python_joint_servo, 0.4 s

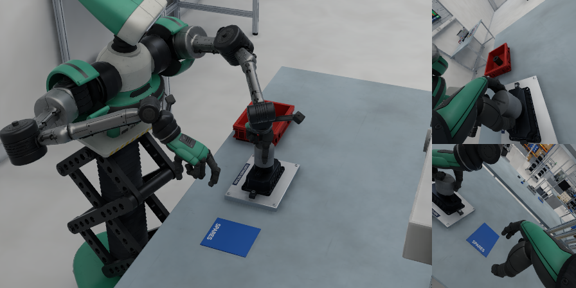R joints 113 70 -86 111 -91 70 -160, 518 -239 197, -1 0 -100, 92 40 -1, 70, tips 15 4 124, 24 90 126, 7 89 126, -10 40 66, -22 39 59. L joints 119 -2 -121 53 119 -116 170, 531 63 115, 0 1 -100, 57 -82 -1, 55, tips 15 -11 125, 24 -80 125, 6 -81 126, -10 -40 66, -22 -39 59. Torso joints 217. Base. Camera 1356 -1236 1151, -51 66 -55, 80 60 -2
right.servo_j([1.973, 1.226, -1.500, 1.940, -1.587, 1.217, -2.795])
right.gripper.move(0.070)
right.move_thumb(0.015, 0.004, 0.124)
right.move_index(0.024, 0.090, 0.126)
right.move_middle(0.007, 0.089, 0.126)
right.move_ring(-0.010, 0.040, 0.066)
right.move_little(-0.022, 0.039, 0.059)
left.servo_j([2.069, -0.043, -2.116, 0.917, 2.074, -2.016, 2.964])
left.gripper.move(0.055)
left.move_thumb(0.015, -0.011, 0.125)
left.move_index(0.024, -0.080, 0.125)
left.move_middle(0.006, -0.081, 0.126)
left.move_ring(-0.010, -0.040, 0.066)
left.move_little(-0.022, -0.039, 0.059)
torso.move(0.217)
base.move(0.000, 0.000, 0.000)

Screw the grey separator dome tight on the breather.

right.servo_j([1.974, 1.226, -1.499, 1.942, -1.588, 1.218, -2.794])
right.move_ring(-0.010, 0.040, 0.065)
right.move_little(-0.022, 0.039, 0.060)
left.servo_j([2.092, -0.023, -2.113, 0.995, 2.026, -1.984, 2.890])
left.gripper.move(0.035)
left.move_thumb(0.019, -0.060, 0.109)
left.move_index(0.021, -0.056, 0.120)
left.move_middle(0.006, -0.057, 0.118)
left.move_ring(-0.010, -0.040, 0.061)
left.move_little(-0.020, -0.039, 0.055)
